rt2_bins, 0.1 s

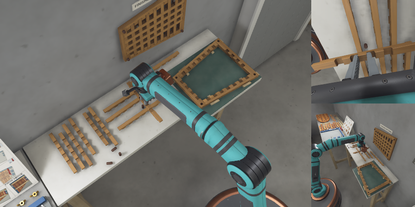R 817 -13 95, 1 0 -100, 99 -12 1, 20. Camera 268 433 1419, 33 -32 -89, -70 -71 -1

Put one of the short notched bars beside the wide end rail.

0 123 109 128 128 128 128 255
